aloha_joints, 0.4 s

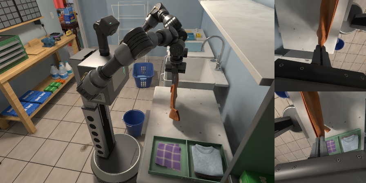R joints 134 -1 -112 86 -70 45 86, 496 -17 1186, 0 0 -100, 100 1 0, 3. L joints 139 22 -120 103 -71 42 77, 492 191 1188, 0 0 -100, -100 -1 0, 4. Torso joints 741. Base. Camera 556 -858 1713, -27 77 -58, 95 30 -4
[2.426, 0.383, -2.088, 1.799, -1.244, 0.725, 1.338, 0.03, 2.340, -0.011, -1.954, 1.509, -1.230, 0.788, 1.499, 0.02, 0.741, 0.000, 0.000, 0.000]

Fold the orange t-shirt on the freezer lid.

[2.539, 0.333, -2.128, 1.753, -1.239, 0.851, 1.404, 0.00, 2.463, -0.047, -2.071, 1.428, -1.177, 0.956, 1.338, 0.00, 0.740, 0.000, 0.000, 0.000]
